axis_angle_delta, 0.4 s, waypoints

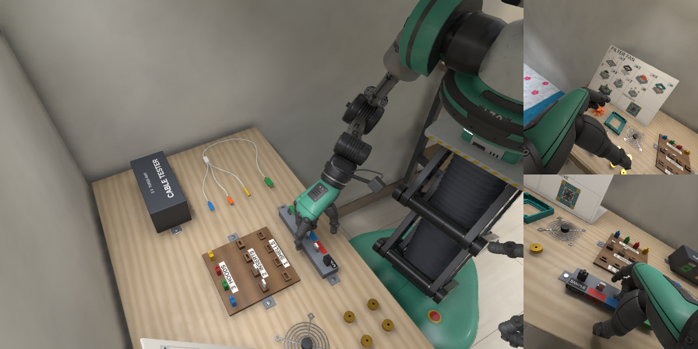R 470 -124 31, 6 20 -98, 98 -19 3, 56, tips 15 -2 124, 15 95 125, 6 44 71, -10 40 66, -22 39 60. L 469 194 284, 45 -66 -60, -81 -59 4, 96, tips 15 12 123, 21 -106 124, 4 -106 125, -13 -107 122, -28 -104 102. Base. Camera 847 171 737, -42 -55 -73, -78 63 -2

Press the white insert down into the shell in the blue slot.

right position: -0.3 0.0 -2.6; rotation: 0.27 0.96 -0.04 1.6; gripper: 5.6; thumb: 0.0 0.0 0.0; index: 0.0 0.0 0.0; middle: 0.0 0.0 0.7; ring: 0.0 0.0 0.0; little: 0.0 0.0 0.0
left position: 0.2 -0.1 -0.1; rotation: 0.31 0.95 0.00 0.1
base: 0.0 0.0 0.0
